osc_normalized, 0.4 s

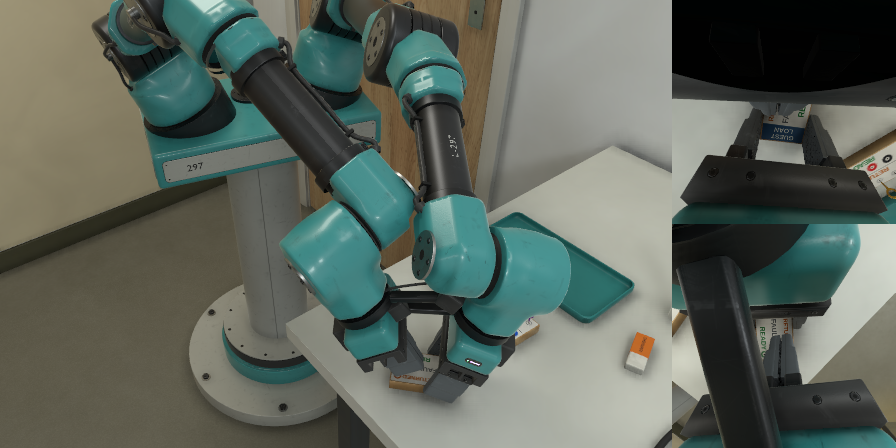R 795 -10 44, 20 43 -88, 91 -42 0, 1. L 807 37 19, -18 -28 -94, -85 52 1, 49. Camera 1222 -241 640, -74 26 -62, 34 94 -2

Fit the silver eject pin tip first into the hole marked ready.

[-0.001, 0.000, 0.067, 0.000, 0.000, 0.000, 0.97, 0.000, 0.000, 0.000, 0.000, 0.000, 0.000, 0.15]
